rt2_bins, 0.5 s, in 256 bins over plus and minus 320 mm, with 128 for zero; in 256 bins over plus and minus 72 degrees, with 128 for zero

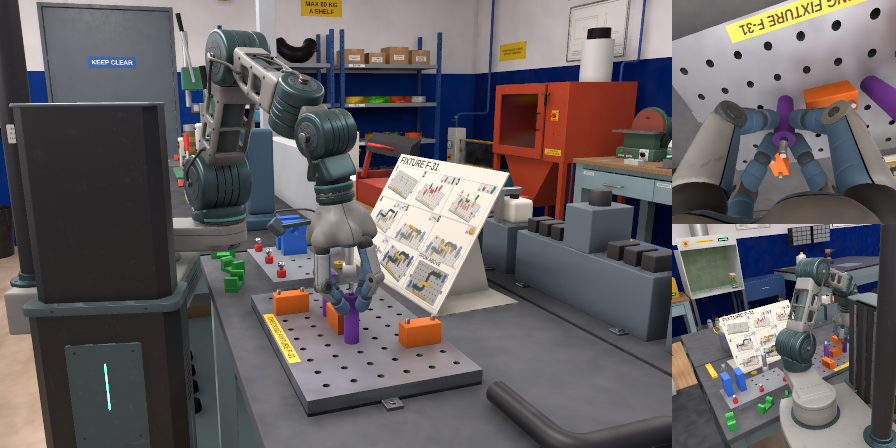R -279 -405 95, -3 -14 -99, 69 -72 8, 20, tips 0 -20 157, 20 0 157, 0 19 157, -19 0 157. Base. Camera -1099 -313 401, 97 -8 -22, -9 -100 -1

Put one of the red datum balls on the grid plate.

0 128 128 128 128 128 128 184 128 124 129 133 128 129 128 133 129 123 128 129 128 128 128
